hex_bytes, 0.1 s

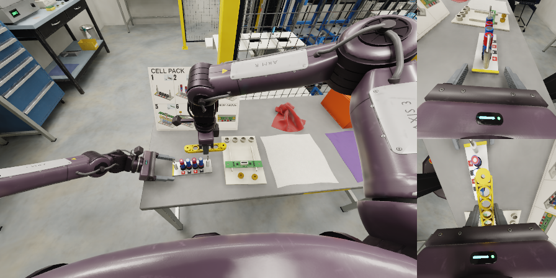R -10 490 332, 0 100 0, -8 0 100, 31. L -156 604 299, 88 46 9, 11 0 -99, 84. Base. Head -6 53. Camera 623, 0 80 60, 100 0 0

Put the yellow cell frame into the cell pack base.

8BC7D38058008007F2FFF8008008008008008003C8800800800800800
